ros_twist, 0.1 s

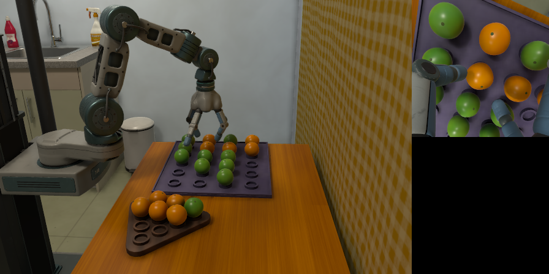R 516 144 88, 0 0 -100, 90 -43 0, 58, tips 0 -38 157, 124 0 138, 0 38 157, -124 0 138. Base. Camera 650 -1096 580, -10 92 -37, 99 10 -3

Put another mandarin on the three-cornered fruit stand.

twist: {linear: {x: -0.001, y: 0.001, z: -0.090}, angular: {x: 0.00, y: 0.00, z: 0.00}}
gripper: {position: 0.058}
thumb: {thumb_x: 0.000, thumb_y: 0.000, thumb_z: 0.000}
index: {index_x: 0.000, index_y: 0.000, index_z: 0.000}
middle: {middle_x: 0.000, middle_y: 0.000, middle_z: 0.000}
ring: {ring_x: 0.000, ring_y: 0.000, ring_z: 0.000}
cmd_vel: {linear: {x: 0.000, y: 0.000}, angular: {z: 0.00}}
